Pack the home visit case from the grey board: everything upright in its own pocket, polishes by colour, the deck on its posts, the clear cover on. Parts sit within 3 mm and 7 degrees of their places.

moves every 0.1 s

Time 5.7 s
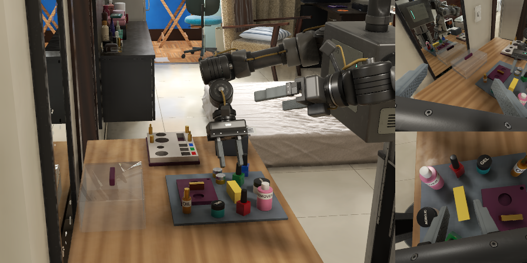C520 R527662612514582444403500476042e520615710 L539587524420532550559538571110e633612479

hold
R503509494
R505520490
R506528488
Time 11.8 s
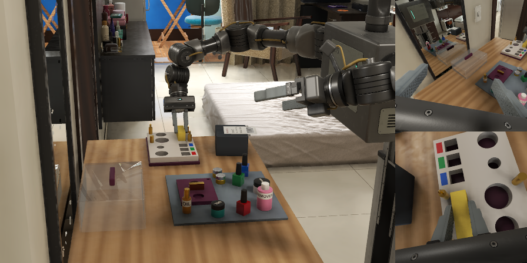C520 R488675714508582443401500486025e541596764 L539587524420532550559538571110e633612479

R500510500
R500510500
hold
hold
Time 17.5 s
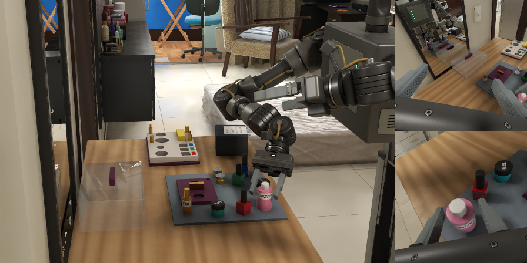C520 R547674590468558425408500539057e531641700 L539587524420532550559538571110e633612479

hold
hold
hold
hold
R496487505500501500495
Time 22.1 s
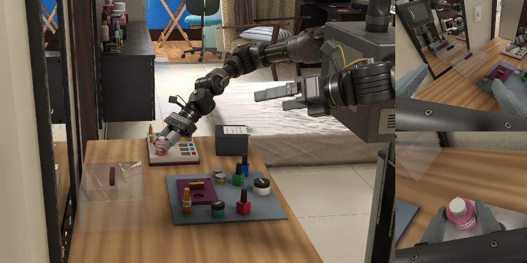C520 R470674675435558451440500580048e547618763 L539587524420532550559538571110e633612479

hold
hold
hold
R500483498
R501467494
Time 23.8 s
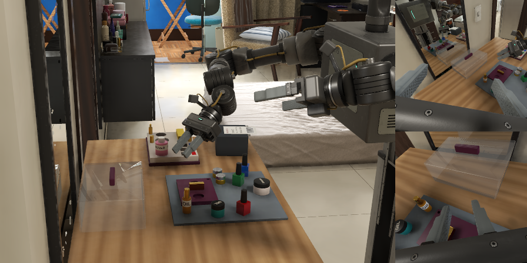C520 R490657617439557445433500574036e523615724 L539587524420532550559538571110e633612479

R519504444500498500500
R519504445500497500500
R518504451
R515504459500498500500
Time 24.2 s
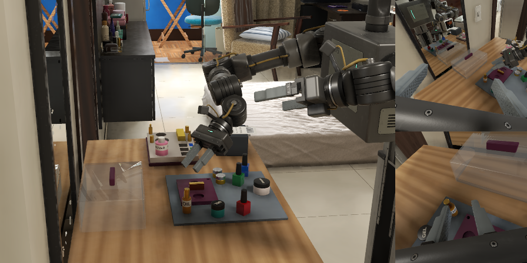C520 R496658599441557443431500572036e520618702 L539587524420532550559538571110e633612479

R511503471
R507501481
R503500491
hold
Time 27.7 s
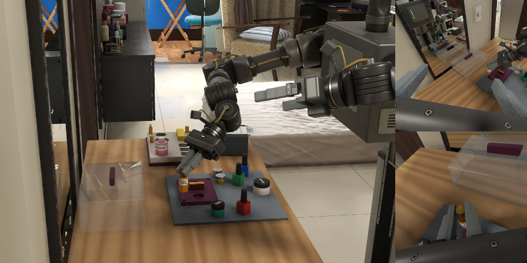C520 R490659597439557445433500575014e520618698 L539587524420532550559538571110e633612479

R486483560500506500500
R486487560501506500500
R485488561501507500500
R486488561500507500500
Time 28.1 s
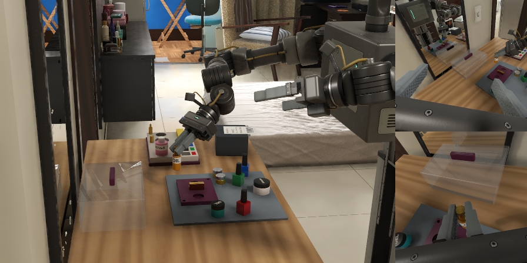C520 R484653621434557451440500580014e521614718 L539587524420532550559538571110e633612479

R486488561500507500500e510486550
R486489561500506500500e513484551
R486489561500506500500
R486489559500506500500
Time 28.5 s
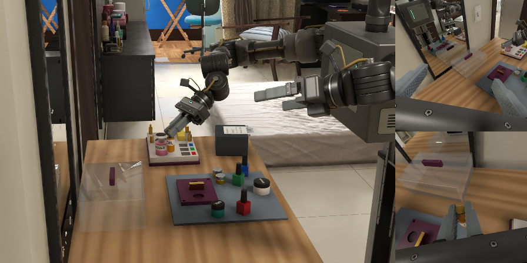C520 R479649645430557456447500585014e526609738 L539587524420532550559538571110e633612479

R486488559500507500500
R487488559500507500500
R487489560500506500500
R486493562500506500500
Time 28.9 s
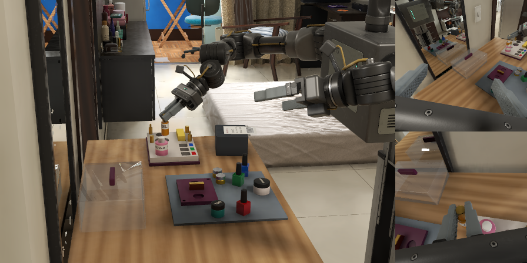C520 R473644669427557463455500589014e536605756 L539587524420532550559538571110e633612479

R487500560500506500500
R488514555500506500500
R489528546500505501500
R494539528500503501500e519515513
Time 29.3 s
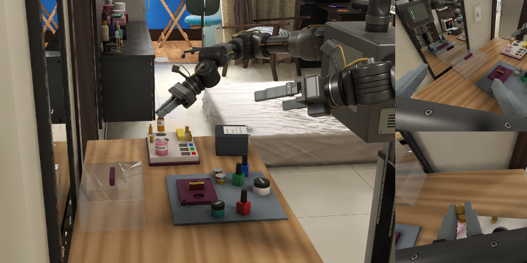C520 R468651689424557468461500592014e548606768 L539587524420532550559538571110e633612479

R497541513500502500500
R500533503
R500523499
R500510499
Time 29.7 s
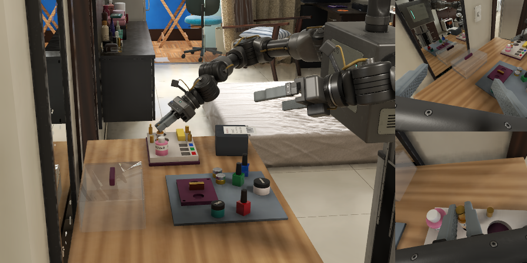C520 R468663690424557469462500593014e551612769 L539587524420532550559538571110e633612479

R501504500
hold
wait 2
R500501500
R500504501
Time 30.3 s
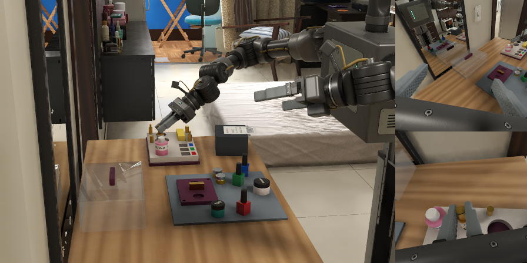C520 R468664691424557469462500593014e551613769 L539587524420532550559538571110e633612479

R500506501
R500507501
R500508500
R500510500
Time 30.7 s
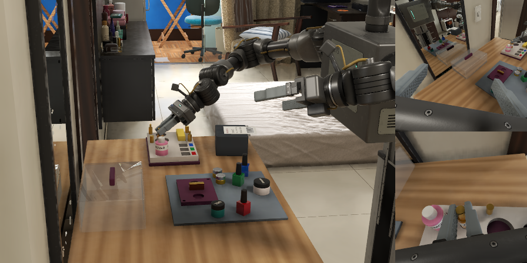C520 R468667691424557469462500593014e551614769 L539587524420532550559538571110e633612479

R500510500
R501509500
R501506500
hold
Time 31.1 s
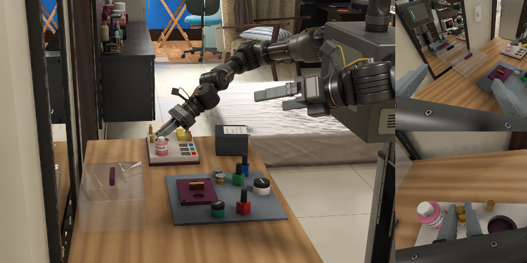C520 R468670691424557469462500593014e551616769 L539587524420532550559538571110e633612479

hold
hold
R500501500500500500510
R500501500500500500508
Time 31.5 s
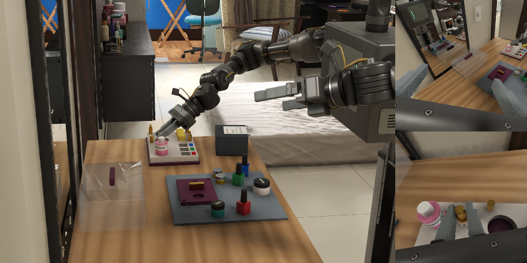C520 R468670691424557469462500593023e552616769 L539587524420532550559538571110e633612479

hold
hold
hold
hold
R500485500
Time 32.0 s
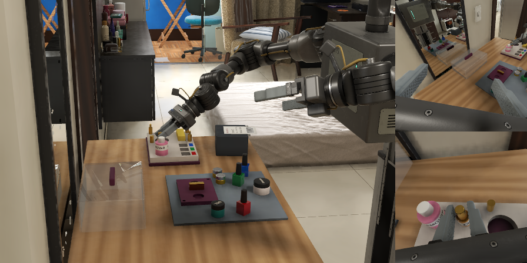C520 R468670691424557469462500593022e552616769 L539587524420532550559538571110e633612479

R502472498500499500500
R511468484500497500500
R522477467501494500500
R530487454501492499500
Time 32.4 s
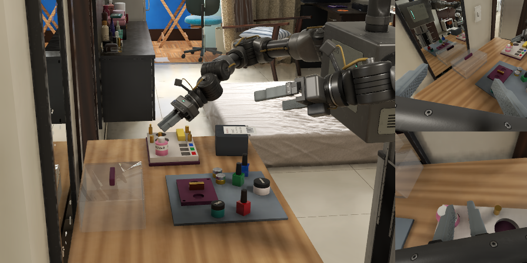C520 R473660685425557466459500591022e549612768 L539587524420532550559538571110e633612479

R532494450501491499500
R533499448500491499500e479504477
R534500448500491499522
R535501448500491499500
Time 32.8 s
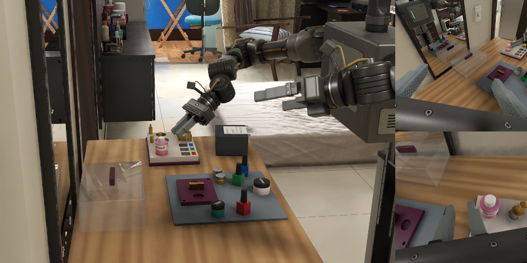C520 R486659665430558458448500585022e542613760 L539587524420532550559538571110e633612479

R536501447501490499500
R534501448501490499500
R534500448501491499500
R535501448500491499500e473498452
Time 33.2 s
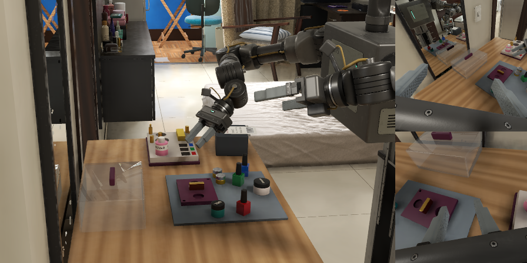C520 R500659644437559450437500578044e531616744 L539587524420532550559538571110e633612479

R536501448500490500500
R535502449501490499500
R535501448501491499500
R535500448501491499500
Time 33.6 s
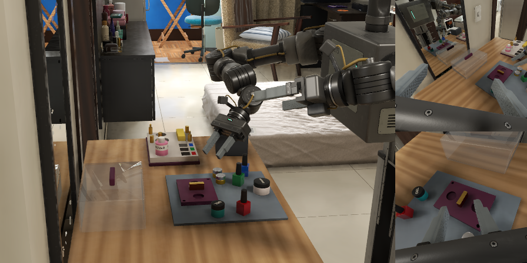C520 R514659623445560442428500569044e522614722 L539587524420532550559538571110e633612479

R535501449501491499500
R535501449501490499500
R535501449500491499500
R532500454500492499500
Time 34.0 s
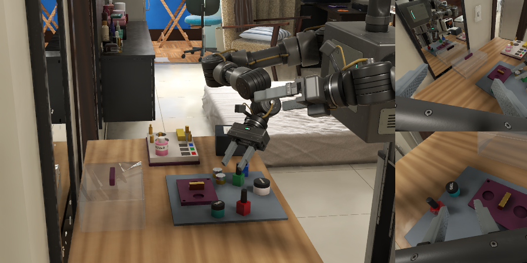C520 R528660603453561436419500559044e519613697 L539587524420532550559538571110e633612479

R527500461500493500500e503497456
R519500473501495500500e502497470
R513500482500496500500e503500482
R507499492e502501492
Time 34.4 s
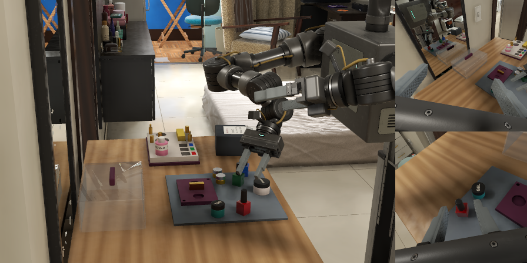C520 R536660590458561433415500553044e520612683 L539587523420532550559538571110e633612479

R502500498e500500499
hold
hold
hold
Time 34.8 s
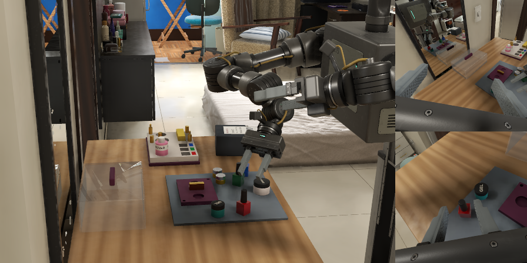C520 R537660590459561433415500552044e520612683 L539587524420532550559538571110e633612479

R495509491
R489519482
R487526481
R490525485500500500500
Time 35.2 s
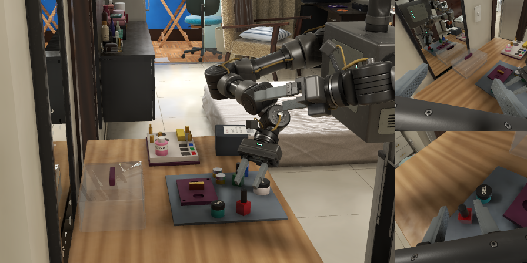C520 R534665585459561433415500552044e522620684 L539587524420532550559538571110e633612479

R494520492
R497512496
R499507500
hold
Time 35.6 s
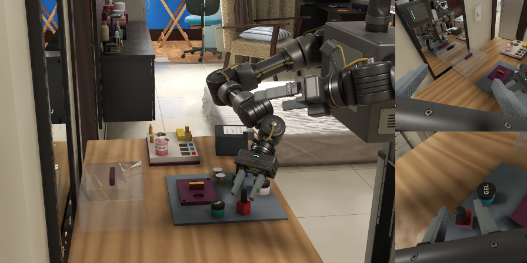C520 R532672582459562433415500552044e524624685 L539587524420532550559538571110e633612479

hold
R500499500500500500467
hold
hold
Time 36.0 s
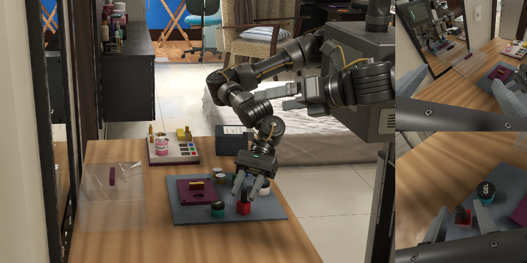C520 R532672582459562433415500552035e524624685 L539587524420532550559538571110e633612479

hold
R500500500
hold
hold
R500500500500500500494
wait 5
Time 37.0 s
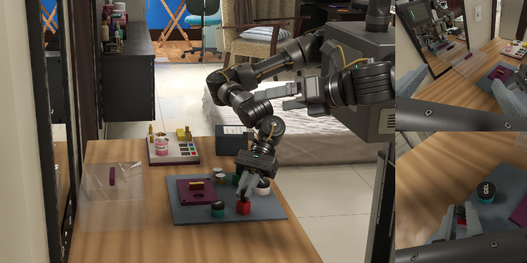C520 R532672582459562433415500552015e524624685 L539587524420532550559538571110e633612479

R497486508500502500500
R492474517500504500500
R485472534500507500500
R479481548500509500500
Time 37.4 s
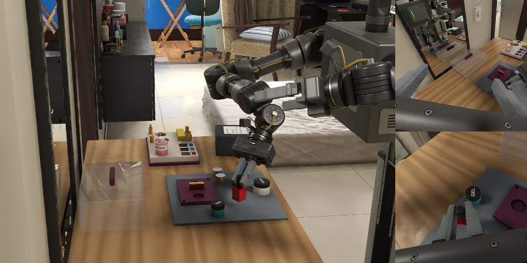C520 R528664591455561435418500558015e522620687 L539587523420532550559538571110e633612479

R475489557500511500500
R473494559500511500500e495484543
R473498559500511500500
R473499559501511500500
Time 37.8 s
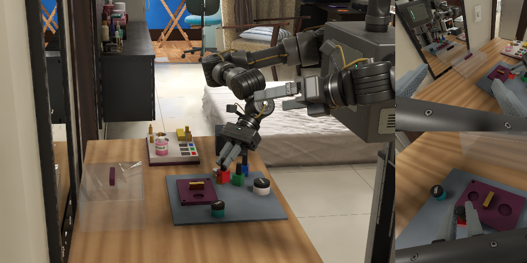C520 R519661611447561442426500568015e519614705 L539587524420532550559538571110e633612479

R474500559501512500500
R474499559500512500500
R475500559500511500500
R475499559500511500500
